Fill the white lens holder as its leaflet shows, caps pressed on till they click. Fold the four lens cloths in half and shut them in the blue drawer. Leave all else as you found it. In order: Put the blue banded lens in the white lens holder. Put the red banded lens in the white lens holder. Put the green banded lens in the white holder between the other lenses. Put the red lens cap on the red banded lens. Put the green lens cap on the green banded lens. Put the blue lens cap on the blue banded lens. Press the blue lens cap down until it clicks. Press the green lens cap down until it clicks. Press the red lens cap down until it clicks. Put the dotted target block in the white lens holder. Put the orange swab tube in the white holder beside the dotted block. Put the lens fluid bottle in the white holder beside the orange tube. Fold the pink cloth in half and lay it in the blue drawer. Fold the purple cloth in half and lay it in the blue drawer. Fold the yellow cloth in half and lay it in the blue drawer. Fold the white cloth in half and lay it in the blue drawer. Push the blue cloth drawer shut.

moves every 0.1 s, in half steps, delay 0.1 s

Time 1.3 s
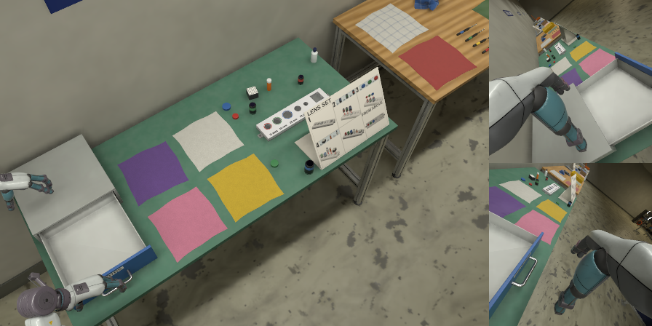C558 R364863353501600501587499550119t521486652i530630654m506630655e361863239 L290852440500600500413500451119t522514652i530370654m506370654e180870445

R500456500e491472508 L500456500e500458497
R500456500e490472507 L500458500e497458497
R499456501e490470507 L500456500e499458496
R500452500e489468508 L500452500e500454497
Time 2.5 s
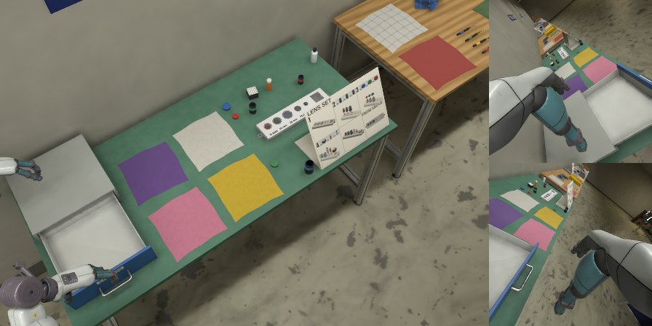C558 R364840353500600500587500550119t521486652i530630654m506630655e353848244 L290829440500600499413500451119t522514652i530370654m506370654e178845442

R501498501
hold
hold
hold
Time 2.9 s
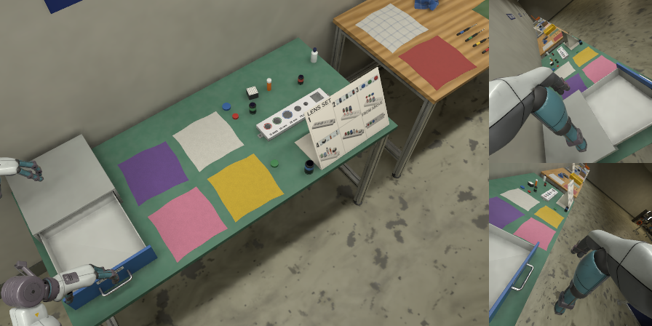C558 R365841354500600500587500550119t521486652i530630654m506630655e353850245 L290830441500600499413499451119t522514652i530370654m506370654e178845442

B501498500
B502496500
B502493500
L503498497 B503491500
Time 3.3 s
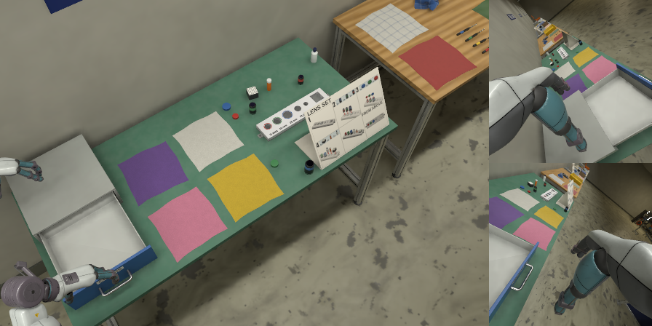C558 R365841353500600500587500550119t521486652i530630654m506630655e354850244 L291830440500600499413500451119t522514652i530370654m506370654e179845441

B504488500
B505486500
B506484500
B507482500
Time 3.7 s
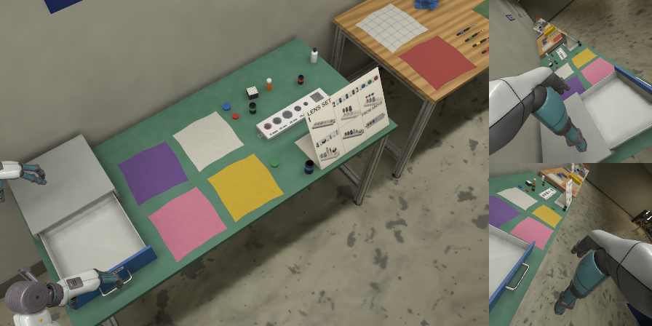C558 R369841349500600500587500550119t521486652i530630654m506630655e357850241 L295830436500600499413500451119t522514652i530370654m506370654e183845438

B508479500
B508477500
B509475500
B510474500
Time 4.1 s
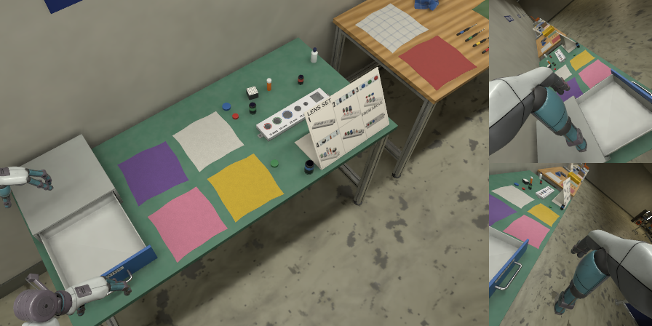C558 R377841343500600500587500550119t521486652i530630654m506630655e364850235 L302830430500600499413500451119t522514652i530370654m506370654e189845432

B510472500
B511470500
B512468500
B512466500
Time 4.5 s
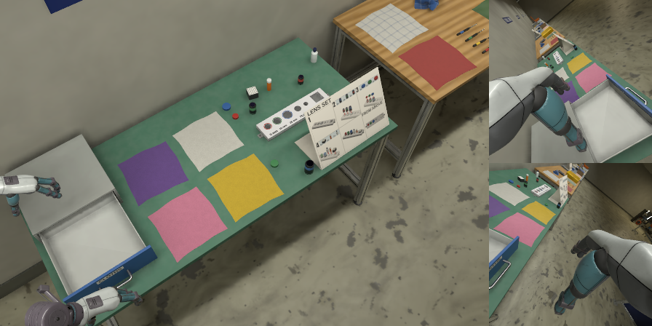C558 R386841335500600500587500550119t521486652i530630654m506630655e373850227 L312830422500600499413500451119t522514652i530370654m506370654e199845424

B512465500
B513464500
B514463500
B514462500
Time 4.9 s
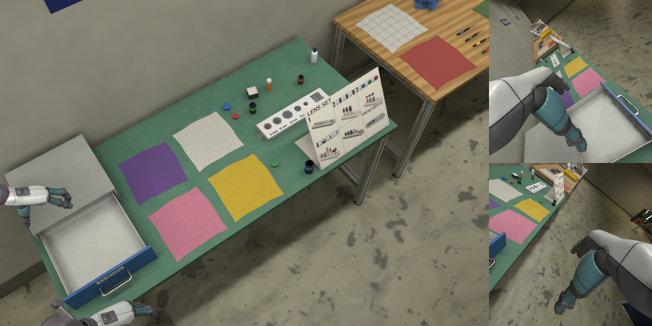C558 R398841325500600500587500550119t521486652i530630654m506630655e385850217 L324829412500600499413500451119t522514652i530370654m506370654e211845414

B515461500
B515460500
B515459500
B515458500
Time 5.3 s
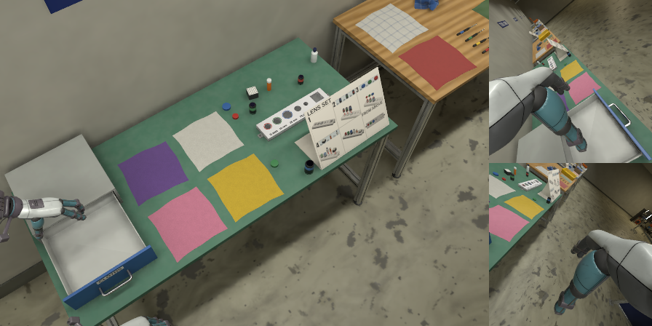C558 R412841314500600500587500550119t521486652i530630654m506630655e398850206 L337830401500600499413500451119t522514652i530370654m506370654e224845403

B515458500
B515458500
B515458500
B516457500
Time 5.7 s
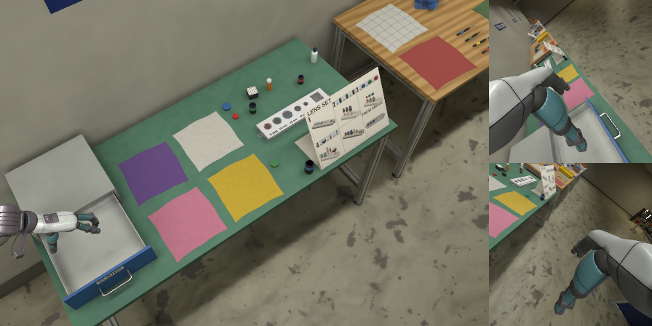C558 R426841301500600500587500550119t521486652i530630654m506630655e412850194 L351830388500600499413500451119t522514652i530370654m506370654e238845391

B516458500
B515458500
B515459500
B515459501
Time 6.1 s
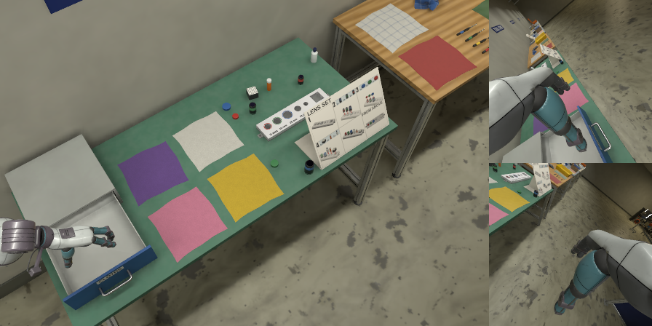C558 R440841289500600500587500550119t521486652i530630654m506630655e427850182 L366830376500600499413500451119t522514652i530370654m506370654e252845379

B515460501
B514461500
B514462499
B514463500
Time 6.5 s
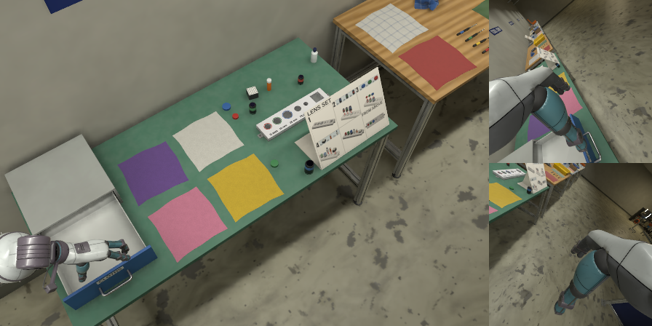C558 R454841278500600500587500550119t521486652i530630654m506630655e440850171 L379830365500600499413500451119t522514652i530370654m506370654e266845367

B513464500
B512465500
B512466500
B512468500
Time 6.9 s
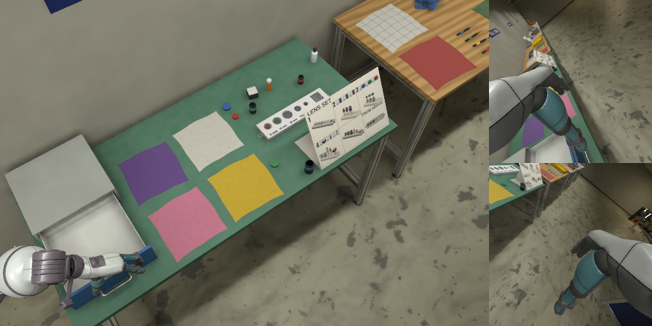C558 R466841268500600500587500550119t521486652i530630654m506630655e453850160 L391830355500600499413500451119t522514652i530370654m506370654e278845357

B511470500
B510472500
B510474500
B509476500
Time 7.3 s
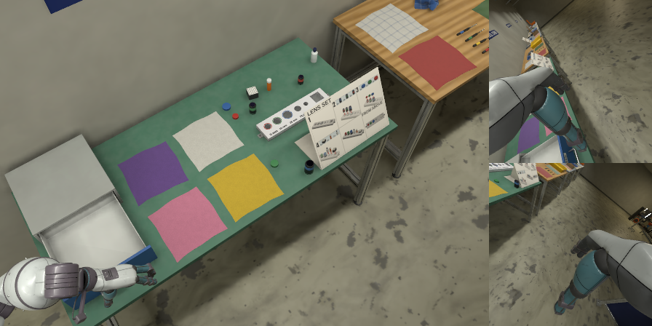C558 R476841259500600500587500550119t521486652i530630654m506630655e463850151 L401830346500600499413500451119t522514652i530370654m506370654e288845348

B508478500
B507480500
B507482500
B506484500
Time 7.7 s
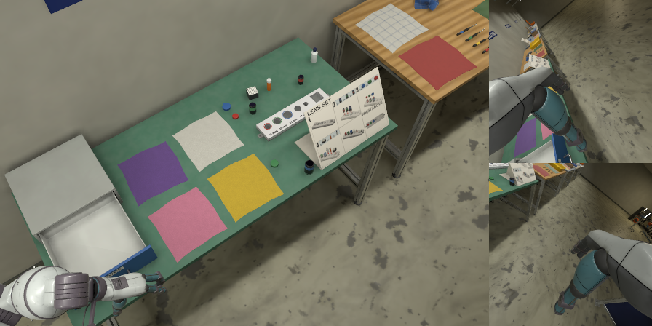C558 R483841253500600500587500550119t521486652i530630654m506630655e471850145 L408829340500600499413500451119t522514652i530370654m506370654e296845342

B505487500
B504489500
B503491500
B502494500
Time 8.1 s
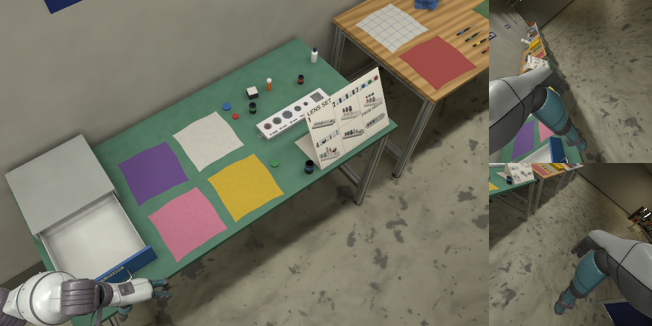C558 R488841249500600500587500550119t521486652i530630654m506630655e475850141 L413830336500600499413500451119t522514652i530370654m506370654e301845338

B501497500
hold
B503499500
B508500500
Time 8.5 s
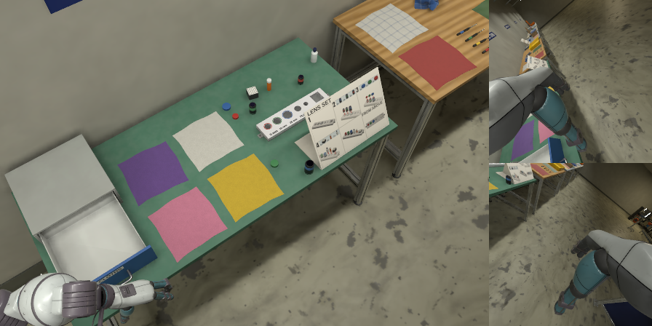C558 R488841248500600500587500550119t521486652i530630654m506630655e477850140 L414829335500600499413500451119t522514652i530370654m506370654e302845336

B513500500
B518500500
B524500500
B529500501
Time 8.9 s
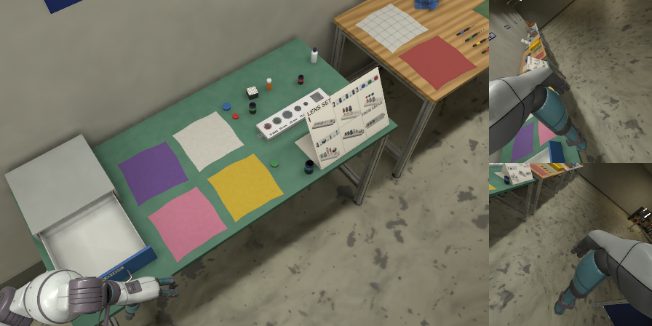C558 R493841251500600500587500550119t521486652i530630654m506630655e481850142 L419829338500600500413500451119t522514652i530370654m506370654e306845339

B534500501
B538500500
B543500500
B547500500
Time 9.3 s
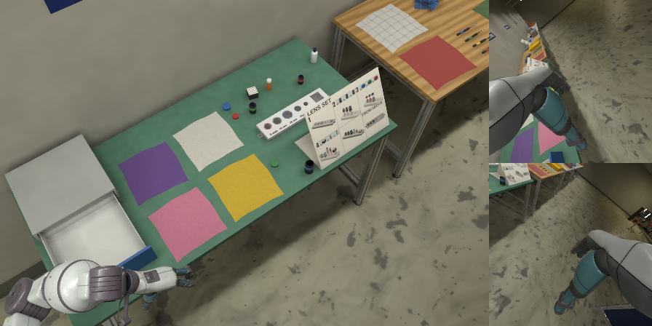C558 R506840259500600500587500550119t521486652i530630654m506630655e493850149 L431829345500600500413500451119t522514652i530370654m506370654e318845345

B551500500
B555500500
B559500501
B563500501
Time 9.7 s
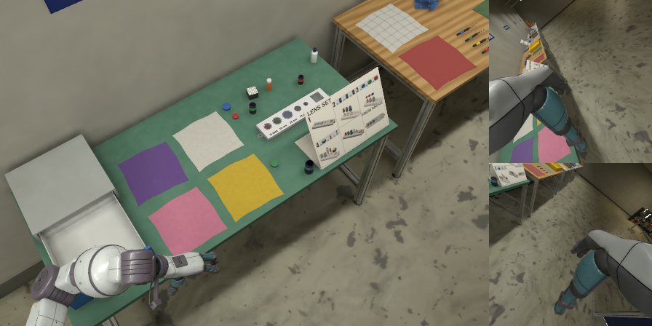C558 R525840270500600500587500550119t521486652i530630654m506630655e511850159 L450829356500600500413500451119t522514652i530370654m506370654e336845356

B566500500
B568500500
B570500500
B573500501
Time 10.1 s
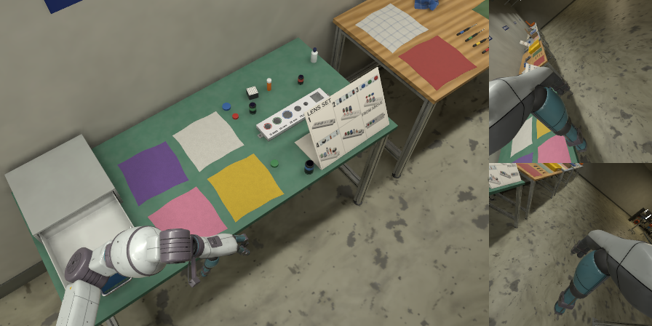C558 R549841284500600500587500550119t521486652i530630654m506630655e534850173 L474830370500600499413500450119t522514652i530370654m506370654e359845369

B575500501
B576500501
B577500500
B578500500
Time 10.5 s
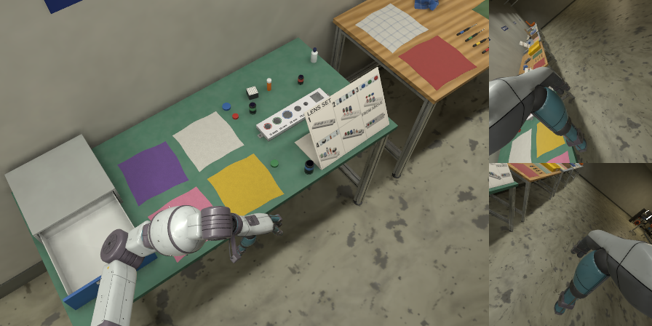C558 R576841300500600500587500550119t521486652i530630654m506630655e561850189 L501830386500600499413500450119t522514652i530370654m506370654e386845385

B578500500
B578500500
B578500500
B577500501
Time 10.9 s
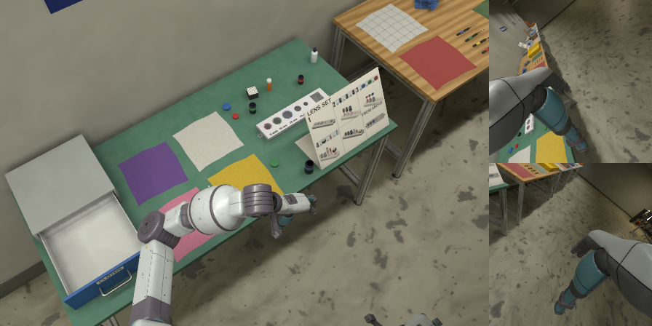C558 R604841316500600500587500550119t521486652i530630654m506630655e590850205 L529829402500600499413500450119t522514652i530370654m506370654e414845401

B576500501
B575500501
B573500500
B570500500
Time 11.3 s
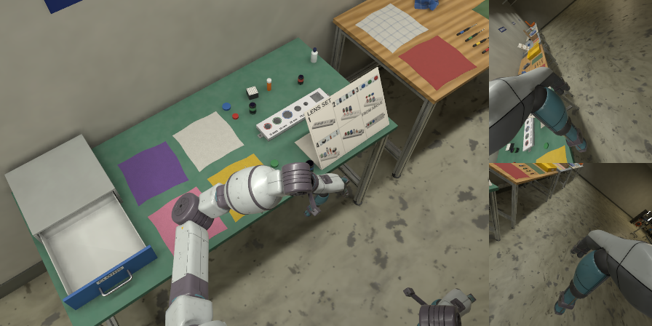C558 R631841332500600500586500550119t521486652i530630654m506630655e617850221 L556830418500600499413500450119t522514652i530370654m506370654e441845417

B568500500
B566500501
B563500501
B559500500
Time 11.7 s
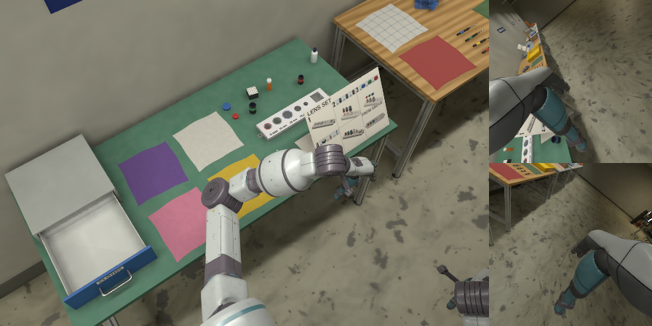C558 R656841346500600500586500550119t521486652i530630654m506630655e642850236 L580830433500600499413500450119t522514652i530370654m506370654e466845431

B555500500
B551500500
B547500500
B543500500
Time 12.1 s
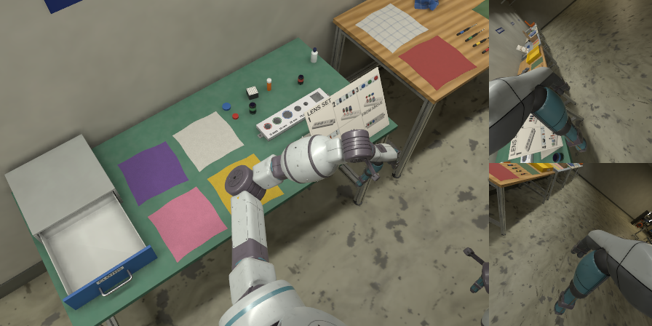C558 R675841358500600500586500550119t521486652i530630654m506630655e662850247 L600830444500600499413499450119t522514652i530370654m506370654e486845443

B538500500
B533500501
B528500500
B524500500
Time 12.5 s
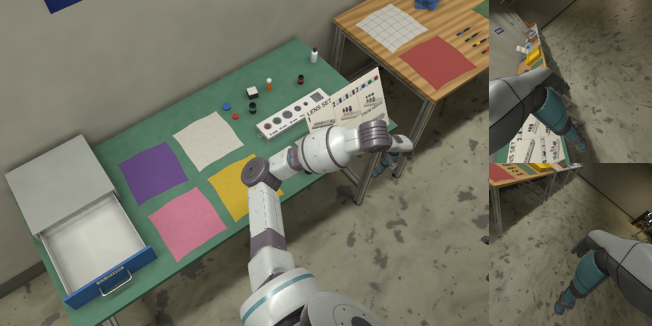C558 R689841366500600500586500551119t521486652i530630654m506630655e676850256 L613830452500600499414499450119t522514652i530370654m506370654e500845451

B519500500
B513500500
B508500500
B503500501
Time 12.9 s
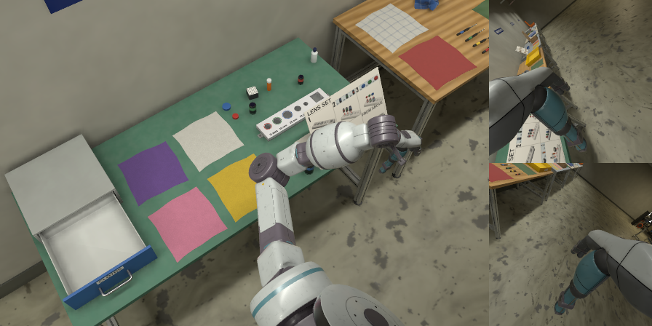C558 R695841369500600500586500550119t521486652i530630654m506630655e684850260 L620830455500600499413499450119t522514652i530370654m506370654e507845455

B503499505
B506497512
B511495521
B516494530
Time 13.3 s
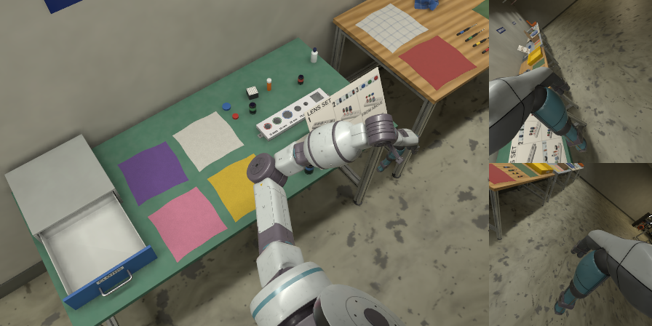C558 R694840373500600500585500552119t521486652i530630654m506630655e686850263 L616829457500600500415500448119t522514652i530370654m506370654e506845455

B521492537
B525490544
B529489551
B532488558
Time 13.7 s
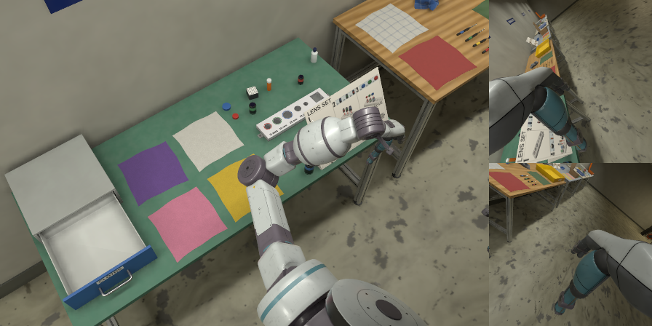C558 R693841393500600500579500562119t521486652i530630654m506630655e696850280 L607830468500600499421500439119t522514652i530370654m506370654e498845453

B535488564
B538487569
B541486573
B543485578
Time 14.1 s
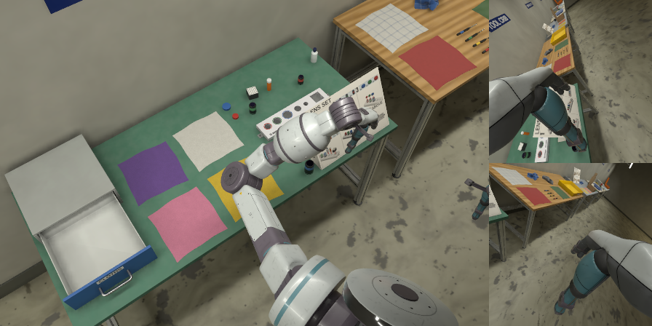C558 R685841425500600500566500575119t521486652i530630654m506630655e709850313 L586829483500600500434500425119t522514652i530370654m506370654e483845448

B545484581
B546484584
B547484586
B548484587
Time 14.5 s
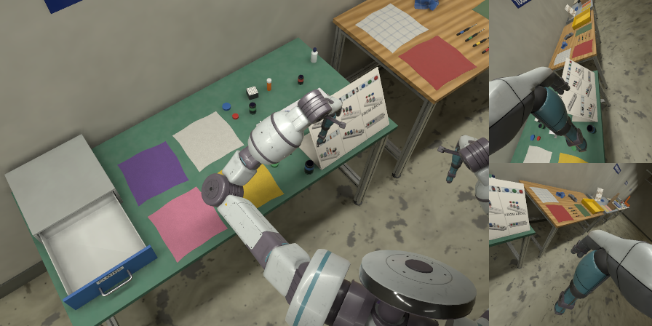C558 R668841462500600500546500589119t521486652i530630654m506630655e717850359 L558829495500600500454500411119t522514652i530370654m506370654e466845437

B548483587
B548483586
B547484585
B546484583
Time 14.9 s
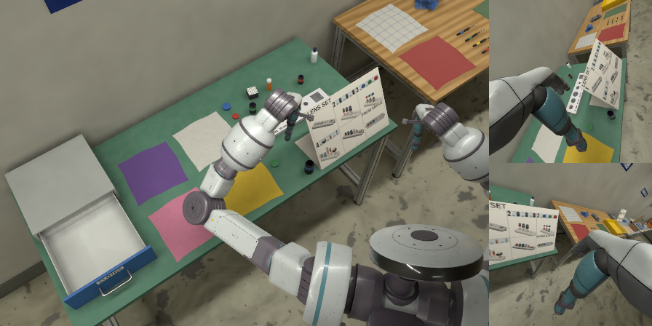C558 R640841497500600500522500597119t521486652i530630654m506630655e713850408 L526829501501600500477500403119t522514652i530370654m506370654e450845422

B545485581
B543485577
B540486572
B537487567
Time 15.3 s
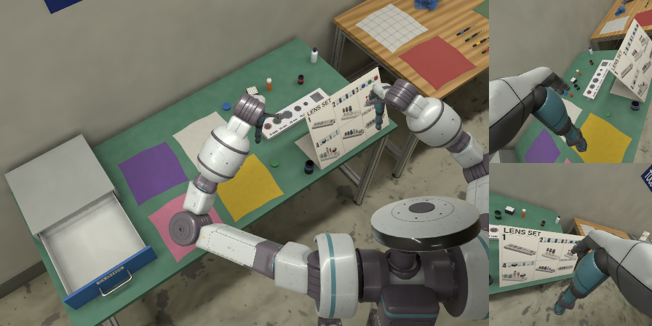C558 R607841521500600500500500600119t521486652i530630654m506630655e699849453 L495830499501600500500500400119t522514652i530370654m506370654e440845404

B534488562
B530489556
B527490549
B523491542
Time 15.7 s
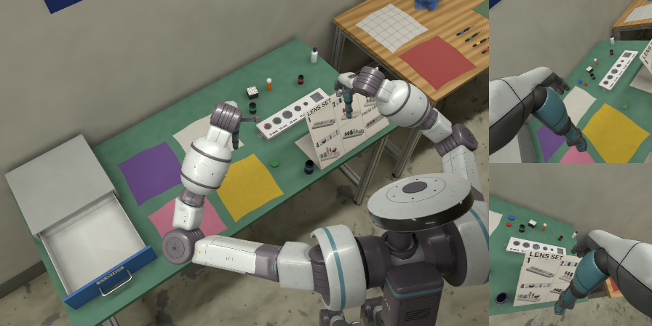C558 R579841534500600500482500598119t521486652i530630654m506630655e680849484 L473830493501600500517500402119t522514652i530370654m506370654e435845389

B519492535
B514494527
B510496519
B505498510
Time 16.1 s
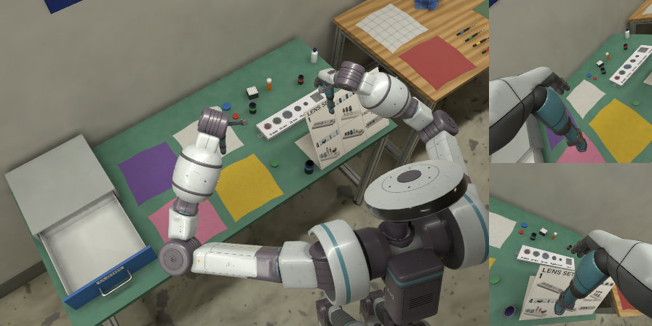C558 R564841539500600500473500596119t521486652i530630654m506630655e667849500 L461830488501600500527500404119t522514652i530370654m506370654e433845380

hold
hold
hold
hold
